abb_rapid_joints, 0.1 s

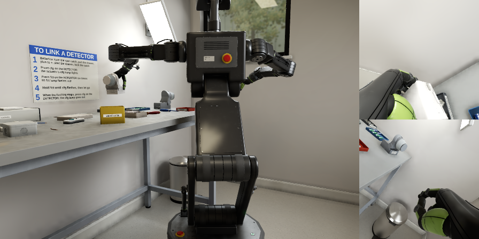R joints 66 51 -66 74 117 -54 -58, 584 -230 945, 13 25 -96, 44 85 29, 0, tips 33 78 94, 28 110 122, 6 40 64, -10 37 59, -22 37 54. L joints 98 78 -97 88 53 -97 74, 423 606 1006, -22 7 -97, -31 -95 0, 75, tips 15 -3 125, 22 -93 126, 4 -93 126, -12 -93 122, -28 -94 107. Torso joints 427. Base. Camera -1290 154 988, 99 2 -12, 2 -100 -1
T_ROB_R: MoveAbsJ [66.1,51.1,-65.8,73.5,117.2,-54.4,-57.5], vmax, fine, tool0;
T_ROB_R: g_MoveTo 0.0;
T_ROB_R: Set_thumb [33.0,78.1,94.0];
T_ROB_R: Set_index [28.5,109.8,121.6];
T_ROB_R: Set_middle [5.7,40.2,63.8];
T_ROB_R: Set_ring [-10.2,37.4,58.8];
T_ROB_R: Set_little [-22.2,37.3,54.4];
T_ROB_L: MoveAbsJ [98.4,78.1,-97.1,87.8,52.9,-96.5,74.5], vmax, fine, tool0;
T_ROB_L: g_MoveTo 75.2;
T_ROB_L: Set_thumb [14.9,-3.1,124.9];
T_ROB_L: Set_index [21.6,-93.5,126.4];
T_ROB_L: Set_middle [4.4,-93.1,126.1];
T_ROB_L: Set_ring [-11.7,-93.2,122.0];
T_ROB_L: Set_little [-27.6,-93.9,107.5];
Set_torso [426.6];
Set_base [0.0,0.0,0.0];

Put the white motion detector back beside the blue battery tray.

T_ROB_R: MoveAbsJ [66.1,51.2,-65.9,74.0,117.1,-54.2,-57.2], vmax, fine, tool0;
T_ROB_R: Set_thumb [33.0,78.3,93.8];
T_ROB_R: Set_index [28.5,109.8,121.7];
T_ROB_R: Set_middle [5.7,39.8,63.8];
T_ROB_R: Set_ring [-10.2,37.5,58.8];
T_ROB_R: Set_little [-22.0,37.5,54.2];
T_ROB_L: MoveAbsJ [98.5,78.2,-97.0,87.9,52.8,-96.6,74.3], vmax, fine, tool0;
T_ROB_L: g_MoveTo 60.7;
T_ROB_L: Set_thumb [15.8,-46.1,117.8];
T_ROB_L: Set_index [21.3,-73.5,127.3];
T_ROB_L: Set_middle [4.4,-78.1,125.0];
T_ROB_L: Set_ring [-11.8,-87.1,122.1];
T_ROB_L: Set_little [-28.6,-94.3,107.3];
Set_base [25.8,-14.6,-5.6];
